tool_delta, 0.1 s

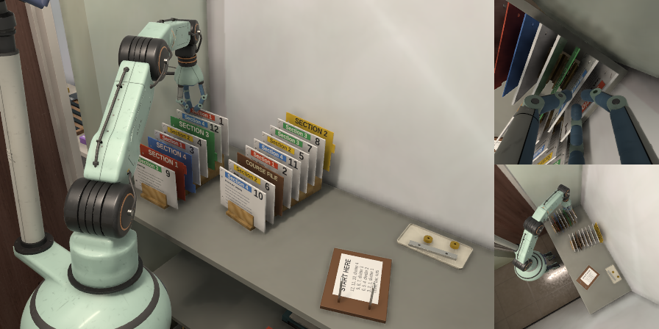R -182 702 1493, 2 100 1, 61 -2 79, 17, tips 0 -17 147, 14 8 147, -14 8 147. Base. Camera 949, 0 53 85, 100 0 0

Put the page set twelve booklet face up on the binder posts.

R499501499500501500501t500500500i500500500m500500500
